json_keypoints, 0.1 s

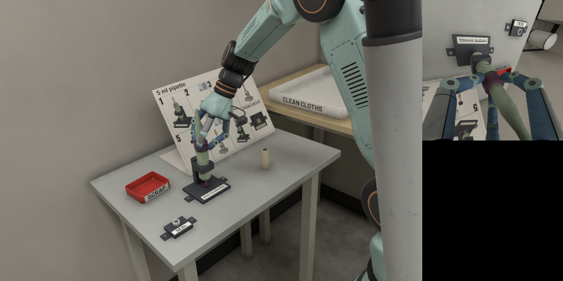R 489 -40 920, 26 41 -87, 48 73 49, 35, tips 0 -25 146, 21 13 146, -22 13 147. Base. Camera -106 541 1351, 62 -64 -46, -75 -65 -10
{"arm": {"points": [457.3, -89.4, 1024.3, 475.5, -59.5, 906.3, 501.8, -19.8, 933.1], "thumb": [0.0, -25.1, 146.1], "index": [21.5, 12.8, 146.2], "middle": [-22.4, 13.0, 146.6]}, "base": [0.0, 0.0, 0.000]}

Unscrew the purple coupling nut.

{"arm": {"points": [486.5, -98.7, 1023.9, 489.2, -56.3, 909.9, 492.5, -22.0, 929.6], "thumb": [0.0, -14.7, 142.6], "index": [6.5, 5.2, 139.7], "middle": [-4.9, 6.5, 139.1]}, "base": [-0.1, 0.1, 0.000]}
